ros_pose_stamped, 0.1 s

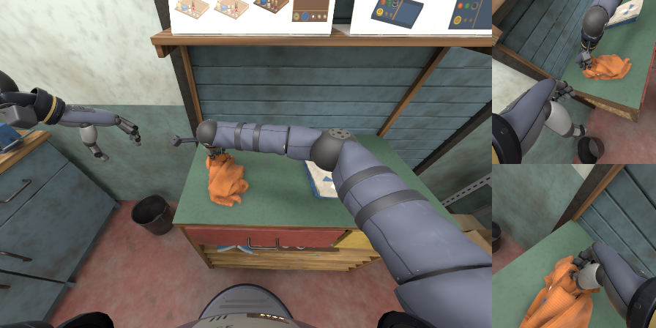R 602 133 889, 0 0 -100, 98 18 1, 0, tips 15 46 121, 18 61 125, 4 58 125, -12 54 122, -28 56 109. L 470 344 1056, 0 0 -100, -75 66 0, 68, tips 15 -5 124, 21 -88 125, 4 -88 125, -12 -89 121, -27 -90 109. Base. Head 0 47. Camera 130 0 1357, 68 0 -73, 0 -100 0
right_pose: {position: {x: 0.6017, y: 0.1333, z: 0.8891}, orientation: {x: 0.639, y: 0.769, z: 0.003, w: 0.001}}
right_gripper: {position: 0.0000}
right_thumb: {thumb_x: 0.0146, thumb_y: 0.0464, thumb_z: 0.1211}
right_index: {index_x: 0.0176, index_y: 0.0605, index_z: 0.1252}
right_middle: {middle_x: 0.0039, middle_y: 0.0579, middle_z: 0.1247}
right_ring: {ring_x: -0.0123, ring_y: 0.0538, ring_z: 0.1221}
right_little: {little_x: -0.0280, little_y: 0.0561, little_z: 0.1094}
left_pose: {position: {x: 0.4697, y: 0.3438, z: 1.0564}, orientation: {x: 0.414, y: -0.910, z: 0.000, w: 0.000}}
left_gripper: {position: 0.0678}
left_thumb: {thumb_x: 0.0152, thumb_y: -0.0055, thumb_z: 0.1241}
left_index: {index_x: 0.0209, index_y: -0.0884, index_z: 0.1250}
left_middle: {middle_x: 0.0042, middle_y: -0.0881, middle_z: 0.1253}
left_ring: {ring_x: -0.0122, ring_y: -0.0886, ring_z: 0.1215}
left_little: {little_x: -0.0275, little_y: -0.0903, little_z: 0.1087}
base: {forward: 0.0000, left: 0.0000, turn_left: 0.000}
head: {pan: -0.002, tilt: 0.819}

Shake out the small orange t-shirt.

right_pose: {position: {x: 0.6019, y: 0.1334, z: 0.9055}, orientation: {x: 0.639, y: 0.769, z: 0.003, w: 0.001}}
right_thumb: {thumb_x: 0.0197, thumb_y: 0.0747, thumb_z: 0.1043}
right_index: {index_x: 0.0196, index_y: 0.0384, index_z: 0.1161}
right_middle: {middle_x: 0.0047, middle_y: 0.0482, middle_z: 0.1202}
right_ring: {ring_x: -0.0123, ring_y: 0.0544, ring_z: 0.1220}
right_little: {little_x: -0.0278, little_y: 0.0569, little_z: 0.1094}
left_pose: {position: {x: 0.4698, y: 0.3440, z: 1.0722}, orientation: {x: 0.413, y: -0.911, z: 0.000, w: 0.001}}
left_thumb: {thumb_x: 0.0153, thumb_y: -0.0052, thumb_z: 0.1241}
left_index: {index_x: 0.0209, index_y: -0.0885, index_z: 0.1250}
left_middle: {middle_x: 0.0041, middle_y: -0.0887, middle_z: 0.1252}
left_ring: {ring_x: -0.0123, ring_y: -0.0883, ring_z: 0.1215}
